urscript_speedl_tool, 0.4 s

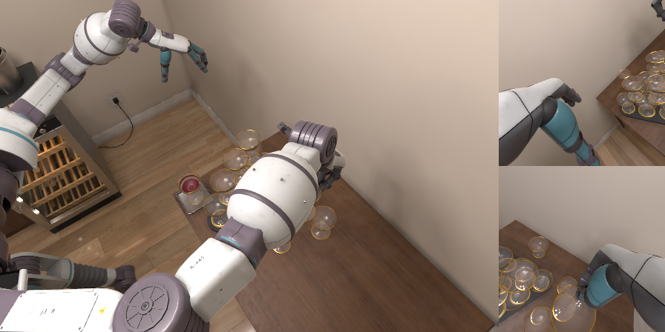R 106 799 490, -24 96 -15, 81 29 51, 0, tips 21 47 152, 26 64 154, 6 63 154. L -306 718 926, 0 100 0, -96 0 -29, 119, tips 21 13 152, 30 -130 154, 6 -130 154. Camera 1123, -9 81 58, 99 11 0

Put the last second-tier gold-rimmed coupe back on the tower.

speedl(in_tool([0.207, -0.022, -0.108, 0.00, -0.05, -0.17]), a=5) # right
rq_move(254) # right
set_thumb([0.000, 0.000, 0.000]) # right
set_index([0.000, 0.000, 0.000]) # right
set_middle([0.000, 0.000, 0.000]) # right
speedl(in_tool([0.000, 0.000, 0.000, 0.00, 0.00, 0.00]), a=5) # left
rq_move(0) # left
set_thumb([0.000, 0.000, 0.000]) # left
set_index([0.000, 0.000, 0.000]) # left
set_middle([0.000, 0.000, 0.000]) # left
